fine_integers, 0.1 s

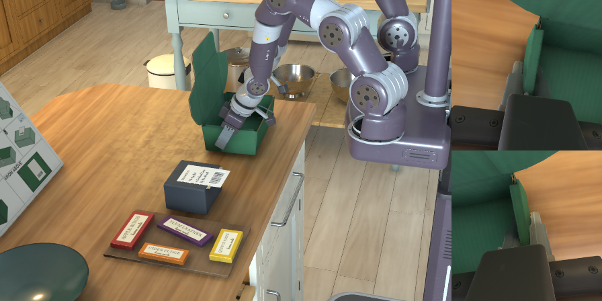R 503 -146 40, 46 1 -89, 3 -100 0, 13. L 492 69 37, 47 2 -88, 3 -100 0, 13. Base. Camera -78 1601 983, 30 -81 -51, -95 -31 -5
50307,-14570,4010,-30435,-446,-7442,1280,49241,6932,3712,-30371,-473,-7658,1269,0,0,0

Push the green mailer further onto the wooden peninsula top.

50289,-14592,2941,-30438,-438,-7427,990,49227,6900,2800,-30377,-458,-7644,985,3,1,0
